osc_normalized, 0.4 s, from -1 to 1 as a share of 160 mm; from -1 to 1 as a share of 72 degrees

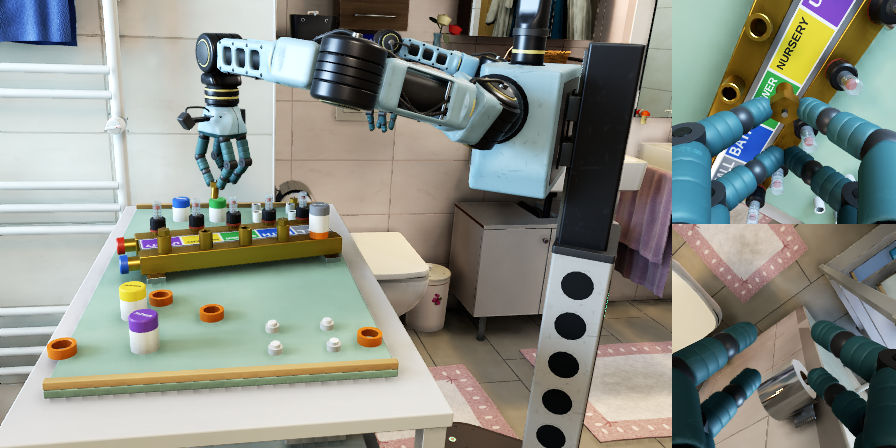R 473 -309 188, 0 0 -100, -1 100 0, 34, tips 18 -25 131, 19 25 131, -19 25 131, -19 -24 131. L 498 370 168, 1 -1 -100, 98 -22 1, 13, tips 19 15 130, 19 -14 130, -19 -7 128, -19 6 128. Base. Camera -156 1220 432, 42 -85 -31, -89 -46 4

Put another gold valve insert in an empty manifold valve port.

[0.000, 0.002, 0.001, 0.000, 0.000, 0.000, 0.40, 0.000, 0.000, 0.000, 0.000, 0.000, 0.000, 0.000, 0.000, 0.000, 0.000, 0.000, 0.000, -0.046, 0.171, -0.193, 0.003, -0.002, -0.011, 1.00, 0.000, 0.000, 0.000, 0.000, 0.000, 0.000, 0.000, 0.000, 0.000, 0.000, 0.000, 0.000, 0.000, 0.000, 0.000]
